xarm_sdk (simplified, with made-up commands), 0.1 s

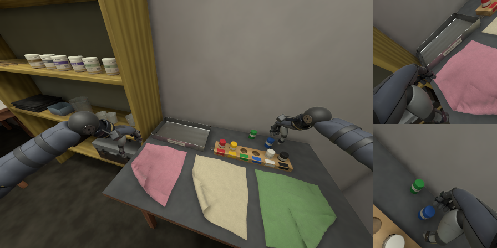R 661 -422 94, -1 1 -100, 100 -3 -1, 58, tips 15 10 124, 21 84 126, 4 84 126, -13 84 122, -27 86 109. L 511 283 123, 1 0 -100, -93 38 -1, 79, tips 15 1 125, 21 -94 126, 4 -94 125, -12 -95 122, -28 -95 107. Base. Camera 138 7 533, 81 6 -58, 8 -100 0
right.set_servo_cartesian([660.6, -422.4, 93.5, -179.5, -0.3, 88.4])
right.set_gripper_position(517)
right.move_thumb(15.3, 10.3, 124.3)
right.move_index(21.3, 83.6, 125.7)
right.move_middle(3.6, 83.7, 125.5)
right.move_ring(-12.6, 83.9, 121.8)
right.move_little(-27.3, 85.6, 109.0)
left.set_servo_cartesian([511.3, 282.6, 122.6, -179.5, 0.1, -112.1])
left.set_gripper_position(704)
left.move_thumb(15.0, 0.6, 124.5)
left.move_index(20.9, -93.9, 125.8)
left.move_middle(4.1, -93.9, 125.3)
left.move_ring(-12.4, -95.2, 121.5)
left.move_little(-28.0, -95.5, 106.8)
base.move(0.0, 0.0, 0.0)

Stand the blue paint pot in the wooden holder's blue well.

right.set_servo_cartesian([685.8, -420.0, 85.0, -179.8, 0.0, 88.3])
right.set_gripper_position(515)
right.move_thumb(14.9, 9.7, 124.3)
right.move_index(21.3, 83.8, 125.7)
right.move_middle(3.6, 83.8, 125.5)
right.move_ring(-12.5, 84.1, 121.8)
right.move_little(-27.5, 85.4, 109.1)
left.set_servo_cartesian([510.8, 282.7, 123.0, -179.5, 0.1, -112.1])
left.set_gripper_position(702)
left.move_thumb(15.4, 0.4, 124.4)
left.move_index(21.0, -94.1, 125.7)
left.move_middle(4.1, -94.1, 125.3)
left.move_ring(-12.4, -95.0, 121.6)
left.move_little(-28.0, -95.5, 107.0)
